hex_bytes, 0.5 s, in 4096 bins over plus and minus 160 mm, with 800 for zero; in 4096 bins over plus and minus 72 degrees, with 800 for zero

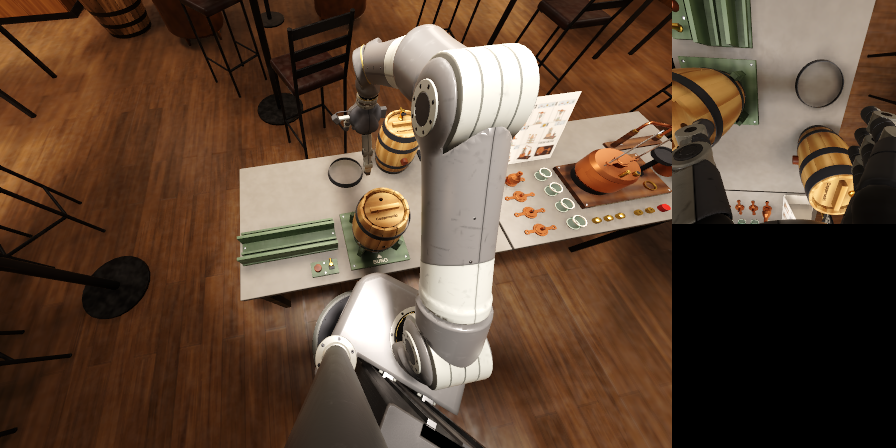R 88 614 584, 0 100 -1, -18 1 98, 152, tips 0 -104 168, 30 105 169, 0 106 168, -30 105 169. Base. Camera 918, 0 91 42, 100 0 0

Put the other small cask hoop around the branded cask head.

875B6ADC7800800800000800800800800800800800800800800800800800800800
